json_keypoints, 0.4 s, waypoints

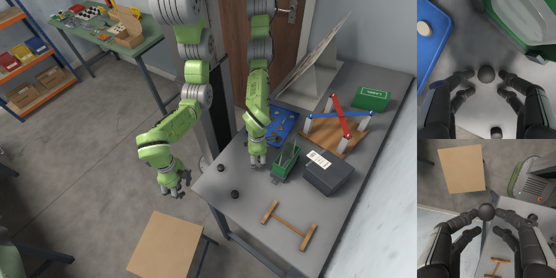R 216 -498 140, -1 0 -100, -30 95 0, 28, tips 18 -22 147, 18 22 148, -18 19 146, -18 -18 146. L 321 -189 15, 0 1 -100, 64 -77 0, 41, tips 19 28 146, 18 -29 147, -18 -29 147, -18 29 146. Base. Camera 601 -597 817, -51 36 -78, 74 65 -18
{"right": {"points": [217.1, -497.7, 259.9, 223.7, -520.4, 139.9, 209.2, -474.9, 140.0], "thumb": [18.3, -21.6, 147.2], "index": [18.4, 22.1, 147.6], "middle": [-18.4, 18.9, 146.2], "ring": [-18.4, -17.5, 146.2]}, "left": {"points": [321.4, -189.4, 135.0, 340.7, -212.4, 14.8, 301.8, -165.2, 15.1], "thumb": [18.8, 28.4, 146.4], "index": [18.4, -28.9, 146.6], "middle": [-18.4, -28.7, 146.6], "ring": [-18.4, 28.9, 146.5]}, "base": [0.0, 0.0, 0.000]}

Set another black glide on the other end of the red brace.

{"right": {"points": [216.5, -497.8, 260.0, 221.5, -513.7, 140.1, 211.3, -482.5, 140.0], "thumb": [18.3, -15.6, 145.2], "index": [18.4, 13.7, 145.4], "middle": [-18.4, 14.9, 145.2], "ring": [-18.4, -13.5, 145.2]}, "left": {"points": [320.9, -189.6, 134.8, 336.3, -207.0, 14.7, 306.0, -170.5, 14.9], "thumb": [18.8, 21.3, 146.3], "index": [18.4, -20.5, 146.6], "middle": [-18.4, -20.3, 146.5], "ring": [-18.4, 20.7, 146.4]}, "base": [0.1, 0.0, 0.000]}
